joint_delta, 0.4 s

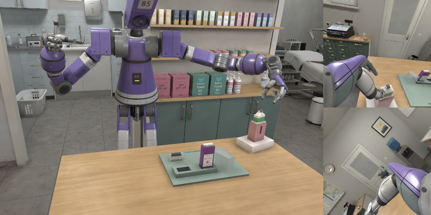R joints 22 44 40 135 81 -63 84, 402 -271 1334, 45 89 -4, 89 -45 3, 96, tips 15 -12 123, 21 106 124, 4 106 125, -13 107 122. L joints 17 72 23 53 106 -72 -9, 408 622 1088, 26 -59 -77, -92 -40 -1, 30, tips 15 -16 124, 15 -77 125, 7 -44 74, -10 -40 66. Torso joints 506. Base. Camera 1441 -12 1438, -93 11 -35, 11 99 3

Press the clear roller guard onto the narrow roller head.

L500500499500500501500515t500511502i503486502m499495523r500501500 B500500500
